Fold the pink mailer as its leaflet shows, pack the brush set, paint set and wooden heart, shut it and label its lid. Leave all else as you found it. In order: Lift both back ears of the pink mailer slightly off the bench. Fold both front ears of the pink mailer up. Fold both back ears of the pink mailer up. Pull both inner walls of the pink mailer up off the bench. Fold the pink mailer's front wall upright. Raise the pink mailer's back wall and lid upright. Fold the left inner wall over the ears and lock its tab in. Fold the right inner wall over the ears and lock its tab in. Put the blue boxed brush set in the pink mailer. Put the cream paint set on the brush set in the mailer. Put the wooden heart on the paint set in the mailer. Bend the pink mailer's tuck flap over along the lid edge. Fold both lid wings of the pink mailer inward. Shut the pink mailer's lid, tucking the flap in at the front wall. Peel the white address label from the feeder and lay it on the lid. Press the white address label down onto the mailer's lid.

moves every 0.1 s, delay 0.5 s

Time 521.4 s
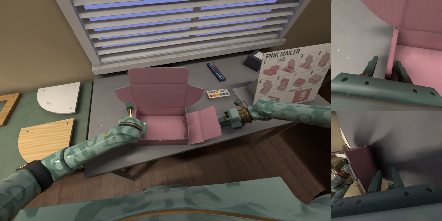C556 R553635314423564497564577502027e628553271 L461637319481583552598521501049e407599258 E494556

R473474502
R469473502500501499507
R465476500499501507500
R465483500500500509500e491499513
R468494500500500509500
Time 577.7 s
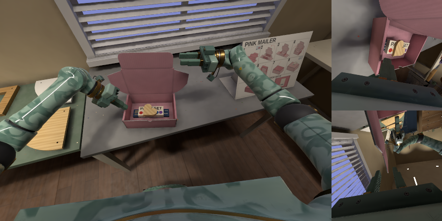C556 R513574358400501495505498400034e594578293 L454619331557582501582443503000e390579266 E494556

Re499502500 L501506499500500501500
L501506499
R500501499502500500500
R501502492517500500500
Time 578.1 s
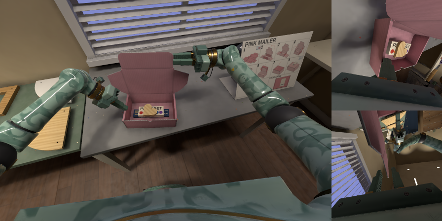C556 R505574357400501496504499400027e589581294 L453621331557582501582443503000e390580265 E494556

R501503485535500501500
R501506481545500501500
R501509481547499501500
R501512483549499501500
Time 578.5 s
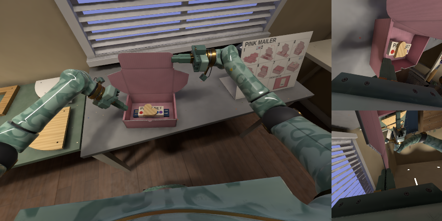C556 R504573358400501496504499400002e587582294 L453621331557582502582443502000e390580265 E494556

R500514485548499502500
R500516487548499502500
R500517488548499501500
R500518492548499500500
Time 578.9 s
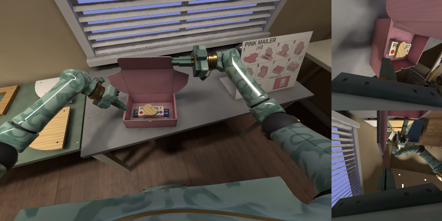C556 R504574353400501497503538408002e588587290 L453621331557582502582443502000e390580266 E494556

R500518495548499500500e480513490
R499518499547499501500
R499517502546500501500
R499516506545500501500
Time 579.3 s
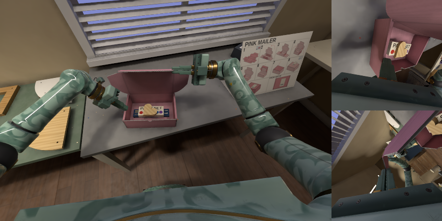C556 R505579346400500497502588453002e584596282 L453621331557582502582443502000e390580266 E494556

R499514509545501501500
R499512511545501501500
R498510512543501501520
R498506509529501501500e484498505
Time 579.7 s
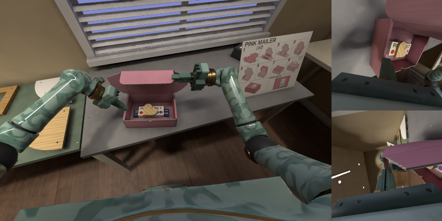C556 R505586344400500496500598518002e576601278 L453621331557582502582443502000e390580265 E494556

R499502504513501500500
hold
R500500500499501500513
R502496495492500500500
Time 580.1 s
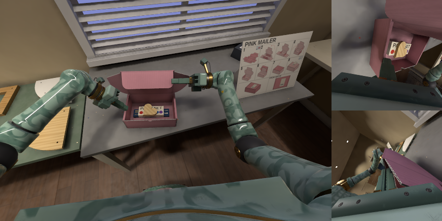C556 R505592347400501495497568573002e569602279 L453621331557582502582443503000e390580265 E494556

R505490490483500499522
R512484491475500499500
R518481496471500499500
R520486499479500499500
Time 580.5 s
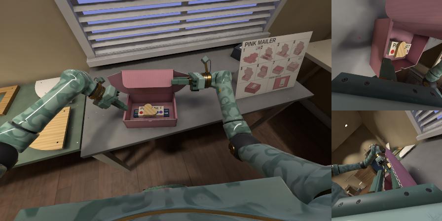C556 R504594349400501496497546588023e565602280 L453621331557582502582443502000e390581266 E494556

R518494500
R512499500
hold
hold
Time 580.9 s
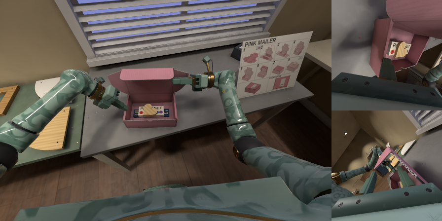C556 R507590346400501496498564577058e570603278 L453621331557582502582443502000e390581265 E494556

hold
hold
R500500501
R499500502
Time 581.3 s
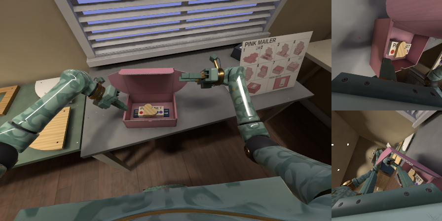C556 R514586345400502497499577563058e578601278 L453621331557582502582443502000e390580265 E494556

hold
R499500501499500500500
R500500500
hold
R501500500
